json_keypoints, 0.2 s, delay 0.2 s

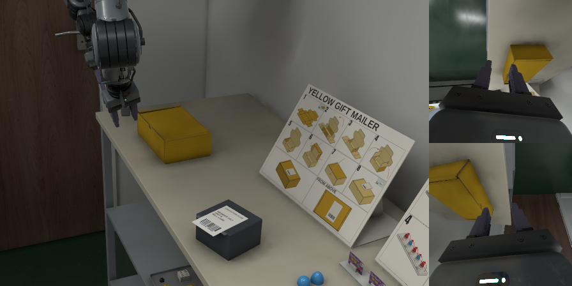R 133 -78 151, 21 42 -88, -97 -1 -24, 46. L 158 173 160, 19 -42 -89, 98 0 21, 39. Base. Camera -303 -1648 863, 38 82 -44, 91 -40 4
{"right": {"points": [107.4, -128.2, 256.8, 165.4, -77.8, 158.8, 100.9, -78.2, 143.0]}, "left": {"points": [135.1, 223.7, 266.2, 186.6, 173.1, 165.8, 129.0, 173.3, 153.5]}, "base": [0.0, 0.0, 0.000]}

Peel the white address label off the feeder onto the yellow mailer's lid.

{"right": {"points": [107.2, -128.5, 256.8, 165.2, -78.2, 158.8, 100.7, -78.5, 142.9]}, "left": {"points": [134.9, 223.5, 266.0, 186.4, 172.9, 165.8, 128.8, 173.1, 153.4]}, "base": [-77.0, 3.3, 0.000]}
